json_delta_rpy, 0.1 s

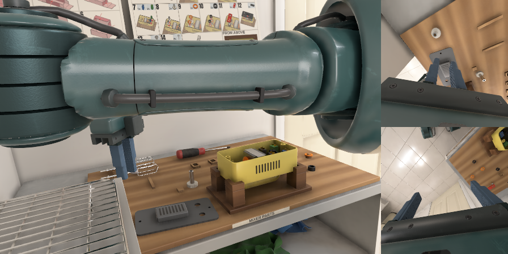R 415 -27 1236, 0 0 -100, 0 100 0, 110. L 191 579 1009, 1 -1 -100, 98 -17 1, 24. Base. Camera -270 352 1213, 95 18 -25, 16 -98 -9

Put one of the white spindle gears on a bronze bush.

{"left": {"position": {"x": -8.9, "y": 13.9, "z": -11.1}, "rotation": {"roll": 0.1, "pitch": -0.1, "yaw": 2.6}}}
